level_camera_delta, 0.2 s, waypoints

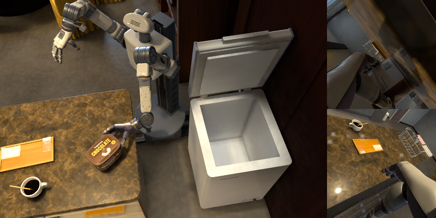R -541 1110 1053, 0 100 0, -69 0 -72, 96, tips 15 -12 123, 21 106 124, 4 106 125, -13 107 122, -28 104 102. L -329 1386 675, -51 17 -85, 82 -20 -53, 91, tips 12 8 124, 20 -98 127, 5 -98 127, -13 -97 123, -28 -105 101. Base. Camera 2352, -4 84 54, 100 5 0

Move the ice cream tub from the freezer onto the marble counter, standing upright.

R499500500 L498502500500500499486t499501499i500501500m500501500r500499500l500500500 B500500500
